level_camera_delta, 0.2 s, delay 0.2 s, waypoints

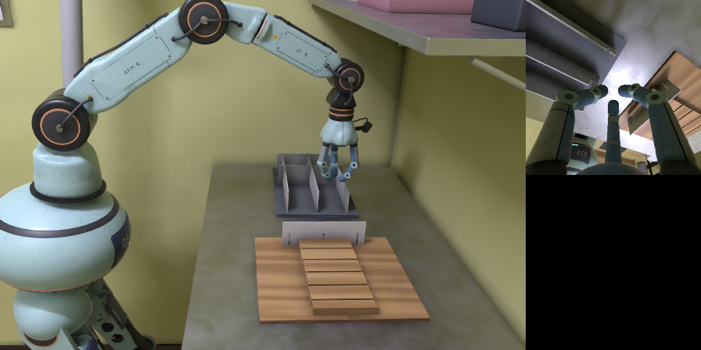R 193 467 1119, -1 100 0, 3 0 -100, 18, tips 0 -18 146, 15 8 146, -14 8 146. Base. Camera 596, 1 39 92, 100 -2 0

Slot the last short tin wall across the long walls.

R500510390499502503501t500500500i500500500m500501500 B500500500
